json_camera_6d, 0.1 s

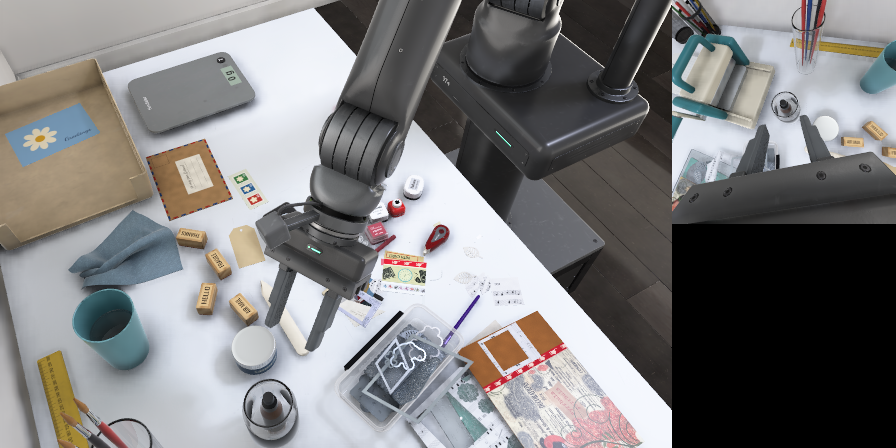R -47 118 652, -33 89 32, -85 -43 32, 45. Camera 772, 0 -60 -80
{"arm": {"position": [-0.047, 0.118, 0.652], "rotation": [-0.417, 0.163, -0.894, -0.847, -0.426, 0.318], "gripper": 0.045}}

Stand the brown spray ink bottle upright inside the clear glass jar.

{"arm": {"position": [-0.041, 0.102, 0.648], "rotation": [-0.447, 0.253, -0.858, -0.847, -0.427, 0.316], "gripper": 0.085}}
